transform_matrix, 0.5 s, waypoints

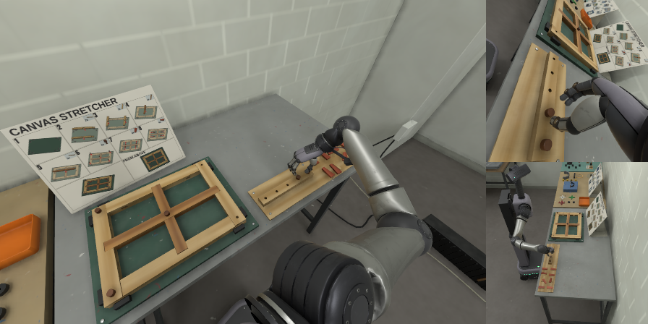R 278 -495 65, 0 -1 -100, 64 77 0, 30, tips 13 18 104, 20 60 106, 5 61 105, -8 34 55. Base. Head -43 48. Camera 107 -57 587, 49 -46 -74, -68 -73 0
matrix: -0.766 0.643 0.002 0.278 0.643 0.766 -0.005 -0.495 -0.005 -0.002 -1.000 0.065; gripper: 0.030; thumb: 0.013 0.018 0.104; index: 0.020 0.060 0.106; middle: 0.005 0.061 0.105; ring: -0.008 0.034 0.055
base: 0.000 0.000 0.000
head: -0.754 0.839

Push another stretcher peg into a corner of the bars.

matrix: -0.765 0.643 0.001 0.279 0.643 0.765 -0.004 -0.496 -0.004 -0.002 -1.000 0.033; gripper: 0.031; middle: 0.005 0.062 0.105
